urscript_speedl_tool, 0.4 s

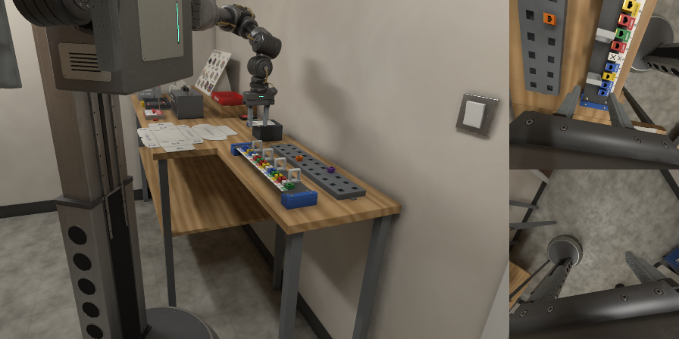R -160 32 310, 0 100 0, -24 0 -97, 110. L 24 332 1309, 0 100 0, -93 0 -37, 49. Base. Camera 479, 1 37 93, 100 -3 0

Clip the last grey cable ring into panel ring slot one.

speedl(in_tool([0.000, 0.000, 0.000, 0.00, 0.00, 0.00]), a=5) # right
rq_move(0) # right
speedl(in_tool([0.001, 0.000, -0.034, 0.00, 0.00, 0.00]), a=5) # left
rq_move(141) # left
set_base([0.000, 0.000, 0.000])
